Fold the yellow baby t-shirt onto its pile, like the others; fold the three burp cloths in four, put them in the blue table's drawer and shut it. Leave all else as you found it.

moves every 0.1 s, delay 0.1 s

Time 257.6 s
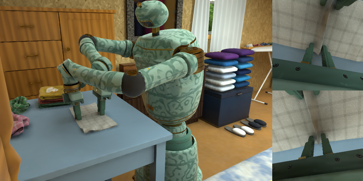C517 R456595467493600495450501586017e433518532 L435594455507600505550501413018e496546421

L501503499500500500497
hold
R500502500500500500494 L500503500500500499496
L500504500
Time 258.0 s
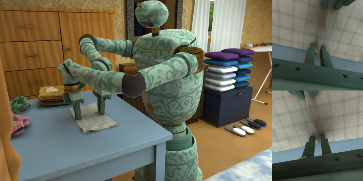C517 R456595467493600495450501586012e433518532 L435594455506600505550501413013e496546421

R500503500500500500496 L500504499500499500495
L501503499
R500503501500500500495 L501504499500500499495
L500504499500500499495
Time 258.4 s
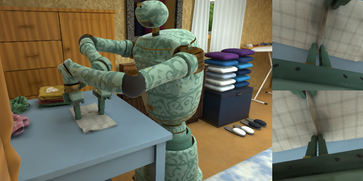C517 R456595467493600495450501586004e433518532 L435594455506600505550501414005e496546421

L500503500
hold
hold
L500503499500500500490
hold
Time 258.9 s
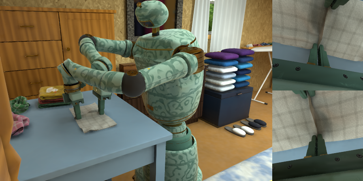C517 R456595467493600495450501586004e432518532 L435594455507600505550501414005e496546421

hold
hold
L500504499
hold
hold
L500503500
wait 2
R500495501 L500496499
R500486501501500501500 L500487499
R501474500 L500475499499500499500
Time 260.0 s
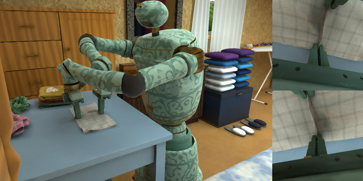C517 R456592467493600495450500587004e433516533 L435592455507600505550501414004e496545421

R502466500 L500466500
R501463501501498500500 L499462500499498500500
R499462502501496500500 L499462499499495501500
R498460502500493501500 L499460497499492501500
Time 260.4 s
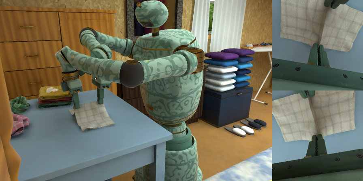C517 R456577467492600496447500585004e435507535 L435578455507600504552500415004e495534421

R497459503500491501500 L499458496500491501500
R495461504500490501500 L499460496500490501500
R494464505500490501500 L499463496499490502500
R492471505500489502500 L498469497499489502500
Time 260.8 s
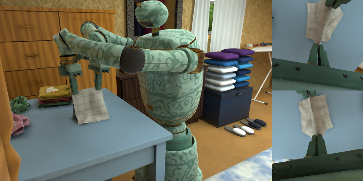C517 R454563468491599494438499578004e435501538 L434563453505600505562500422004e495525421

R492476506500488502500 L498475498499487502500
R491480505500487502500 L497480498500486502500
R489482506500486502500 L497481499500485503500
R488484506501486503500 L497483499500485503500
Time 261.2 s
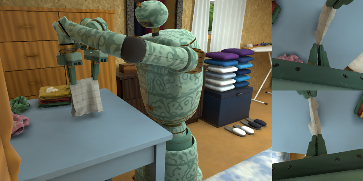C517 R450553470489599491425498566004e435498543 L433553453502600505575502434004e496516422

R487485506501486503500 L497484500499485503500
R486486506500485502500 L496486500500485503500
R485487506500485502500 L496486500500485503500
R484488506500485503500 L496488500500486502500
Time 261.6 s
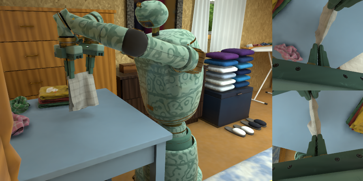C517 R445547473488599489413495549004e433498547 L432547452497600504587505452004e497511423

R484488506500486503500 L497488501500486502500
R484489507500486503500 L497489501500485503500
R484490506500486502500 L497490501500485503500
R485491505500485502500 L498491501500485503500
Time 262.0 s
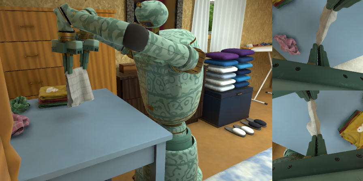C517 R437542476487598486404491527004e430500553 L430542452492600503596508474004e498506424

R484492506501485503500e494509507 L498491501500486503500
R485491506501485503500e495508506 L497492502500486503500
R485492505501486503500e496507503 L497492503501485503500
R484492504501486503500 L497492504502485503500
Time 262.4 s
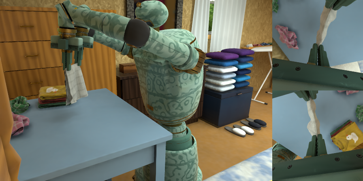C517 R431539478487598485401488508004e428503555 L429539453488599501599512492004e499504425

R484492504501486504500 L496492504502486504500
R484492505502486504500 L496492505501486504500
R483493505502486504500 L496493507501486503500
R483493504501485503500 L495493507501486503500
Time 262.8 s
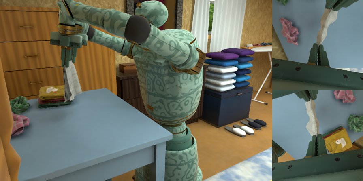C517 R423535480485598484403482485004e427505556 L427536455483599500597517515004e500500427

R483494504501485503500 L494493507501486504500
R483494504501486503500 L495494508501485504500
R483494503501486504500 L495495509501485504500
R484496503501487504500 L495496508501487504500
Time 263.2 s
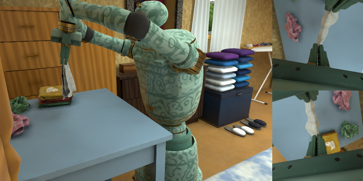C517 R417533481484597482408479467004e426508557 L424534458479598498592521533004e499498429

R485497503501488503500 L496497507501489503500
R488497502501491502500 L497497506501491502500
R492498502501494502500 L498497505501493502500
hold
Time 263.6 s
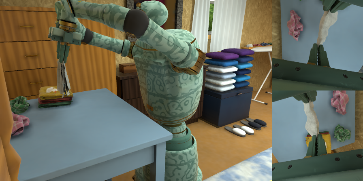C517 R410532482483597481415476453004e425510557 L422533461475597495585524548004e499495432

R500499500500498501500
R501499500
hold
hold
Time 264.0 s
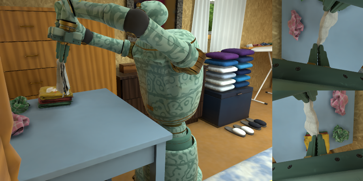C517 R410532482483597481416476451004e425511557 L422533461475597495584524548004e499495432

hold
hold
hold
hold
B497495500
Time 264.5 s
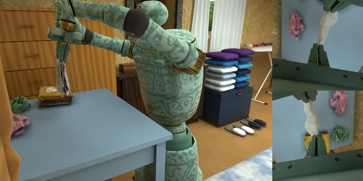C517 R410532482483597481416476451004e425511557 L422533461475597495584524548004e499495432

B493487500
L500499503 B487478500
B482470500
B479463500
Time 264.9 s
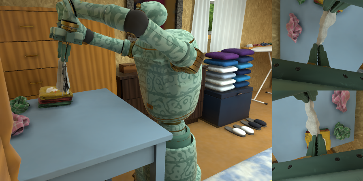C517 R410532492483597481416476451004e425511567 L422533470475597495584524548004e499495442

L501499501500499500500 B476458501
B474455501
B474454500
B474455500
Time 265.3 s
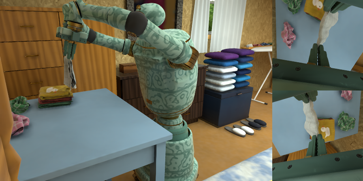C517 R410532513483597481416476451004e425511587 L422533491475597495584524549004e499495463

B477460500
B480465500
B484472500
B489481500
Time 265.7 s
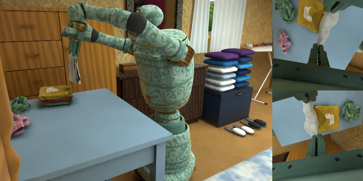C517 R410532530483597481416476451004e425511604 L422533508475597495584524549004e499495480

B495491500
hold
hold
hold
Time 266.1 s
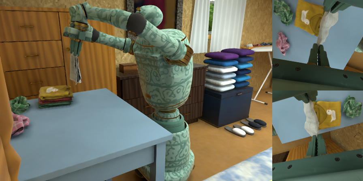C517 R410532532483597481416476451004e425511607 L422533510475597495584524549004e499495482

hold
hold
hold
hold
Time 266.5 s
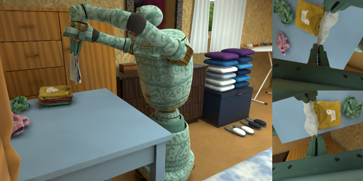C517 R410532532483597481416476451004e425511607 L422533511475597495584524549004e499495482

hold
hold
hold
hold
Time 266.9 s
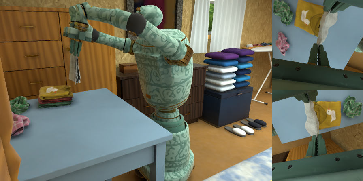C517 R410532532483597481416476451004e425511607 L422533511475597495584524549004e499495482

hold
hold
R500504500498500503500 L501504500498500503500
R500511500496500505500 L500510499497500506500
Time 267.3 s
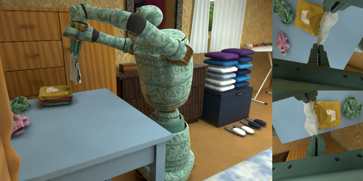C517 R410532532483597481416475451004e425511607 L422533511475597495584524549004e499495482

R500518500495500508500 L500517498495500509500
R500523499494500511500 L501522498494500511500
R501525500493500512500 L502524499494501513500
R502526501492499512500 L502525501494501513500
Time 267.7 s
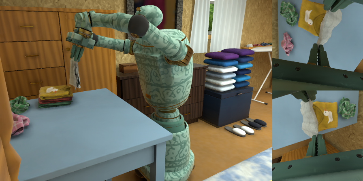C517 R410542532468591472421458455004e421521613 L422542510459590487578542546004e503498475

R502524501493499511500 L503523502494500511500
R503522502494500510500 L504521502494500510500
R503517502495500508500 L504517502495500508500
R504512502497500505500 L503513502497500505500
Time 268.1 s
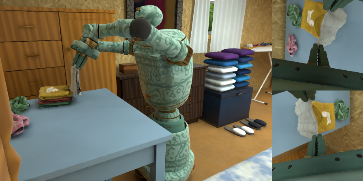C517 R411551532457583465428445458004e420529617 L423550510448583480572555542004e504501471

R502506501499500503500 L502506501498500503500
L501502500
hold
hold
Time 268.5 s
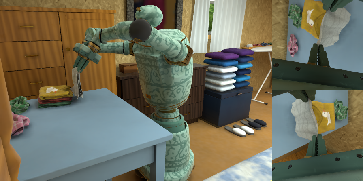C517 R411553532454581464430441459004e420532618 L424553511445580478570559541004e504502471

hold
R501499501499500500500 L501499501
hold
hold
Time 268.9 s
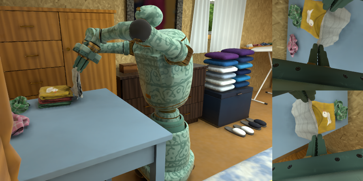C517 R412553532454581463430441459004e420532618 L424553511445580478570559541004e504502471

hold
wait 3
R501500500 L501500500
R503504502 L503504503
R506508505 L507508506
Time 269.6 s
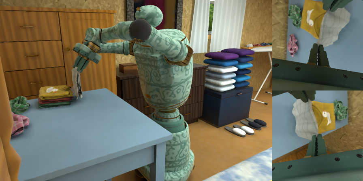C517 R412553533454581463430441459004e420533619 L424553511445580478570559541004e503502471

R511512509 L512511509
R516514511 L517513510500501500500
R519515512 L520514511
R521514512 L521515511501500499500
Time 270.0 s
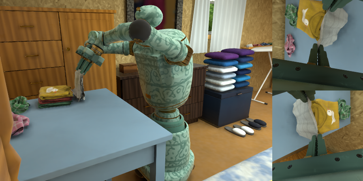C517 R416559536454580463430441460004e420535622 L429558515444580478570559540004e504502470

R520515511500500499500e501507504 L520516511501500498500
R519517511501500498500 L519517511501500497500
R518519510502500497500 L519518511501500497500
R518519510502500497500 L519519510501500497500
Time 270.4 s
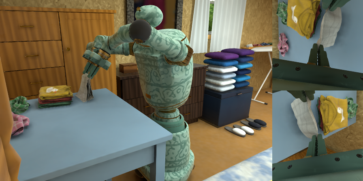C517 R425565541455581463429443459004e420537625 L437565519447582480571557541004e503503471

R518519510502500497500 L518520510502500497500
R518519510501500497500 L517520510502500497500
R518521510502500497500 L518520510502500497500
R517520510503500496500 L518520510502500496500
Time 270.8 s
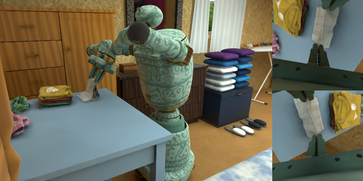C517 R432574545459584465426447458004e420541626 L444574523450585482574553542004e501505472

R517520510503500495500 L518520510503500495500
R517520510503500494500 L517520510503500494500
R518521510503499494500 L517520510503500494500
R518520509503499495500 L518520510503500495500
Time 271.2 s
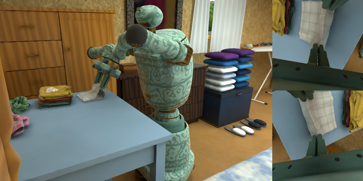C517 R439583549465588469423454456004e421544627 L452582527456589485577546544004e499508473

R517518509503500495500 L517519509503500495500
R515515508503500496500 L515516508503500496500
R513512507502500497500 L513512507502500496500
R509509505501500498500e502510500 L510508505501500497500
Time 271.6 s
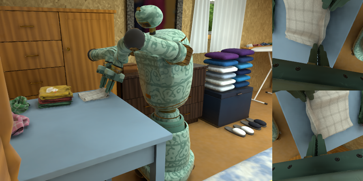C517 R445590552471592472420461454004e421547627 L458590531462592489580539546004e497512473

R505504503 L506504503
hold
hold
R505496503501500499519 L504498502500500500519
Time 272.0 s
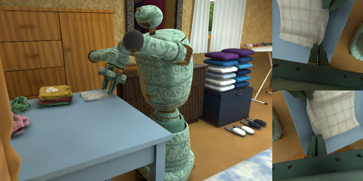C517 R447592554472592473420462454004e421549627 L460591532464593489581537546004e496512474

R508491506502500499523 L507493504501500500522
R507479506502500498500 L507479503501500499500
R502468503502501498500 L504467500502500497500
R495465499500506498500 L502467493502500496500
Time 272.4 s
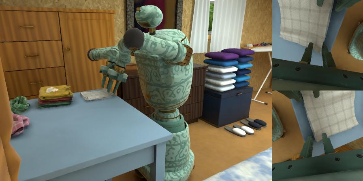C517 R449586555474593475419465454027e420541626 L462586533465593490581536547026e499507473

R487468493497511499504 L500473485502500497504
R478471488496514499500 L498477476502500497500
R471473484496514499500 L496480470502500497500
R466475481496515500500e500490494 L494482465501499497500
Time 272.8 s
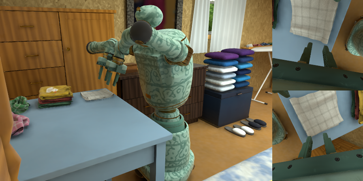C517 R444574553472593476413465466031e420532626 L462576527468595493582531547030e506503467

R464479479496515500504e500493491 L493484464501499497504
R464484480495514500500e500496492 L493487466502500497500
R466489481495514500500e500499491 L492490469502500497500
R469493483494515500500 L492491474501500497500
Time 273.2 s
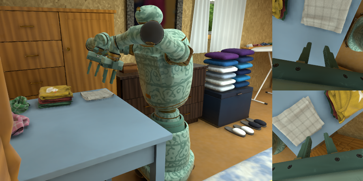C517 R428565544468592476407465489035e420529622 L459569511473596496584526548034e518505456

R473496485493515499500 L492492478
R475498485493515499500 L492493480
R475499485492515498500 L492493481500500499503
R475499485492515498500 L492493480
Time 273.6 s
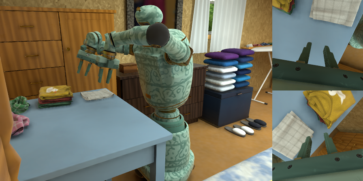C517 R416563537464590476407467513035e420530618 L455566502475597496584523549034e521507454

R475498485492515498503 L492494481
R476498485492515498500 L492494482500499500500
R477498485492515498500 L492495482500500499500
R477499486492516498500 L492495482501500499500
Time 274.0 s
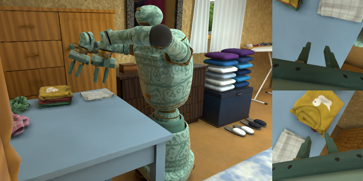C517 R406563530462589474411473536038e420531614 L452563494477597497584522549037e523508452

R477499485492515498500 L492495483
R477499485493515498500 L492495484
R478499485493515498500 L492496485500500499500
R479499486492516498500 L491496486
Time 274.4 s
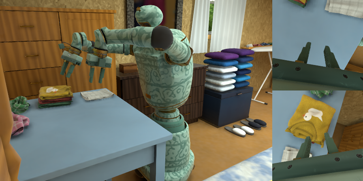C517 R396562524460588474420481557038e421531608 L448562486478597498585520549037e523509452

R479499486492515498503 L491497487500500499503
R479499486492515498500 L491497488
R480500487492515498500 L491497489
R482500488493514499500 L491498491500500500500
